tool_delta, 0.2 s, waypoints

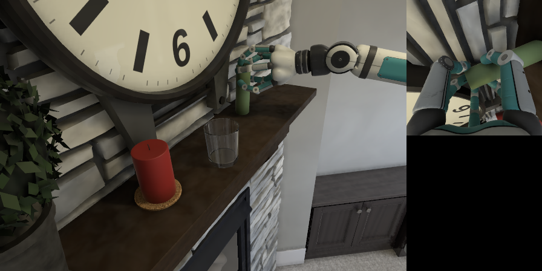R 88 264 773, -90 17 40, -34 30 -89, 43, tips 0 -26 145, 36 -17 145, 18 33 145, -14 21 145, -19 -6 143. Camera 1989, -5 52 85, 100 10 0

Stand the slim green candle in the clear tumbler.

R500500500500500500485t500516492i489515495m498481494r510479488l511503495
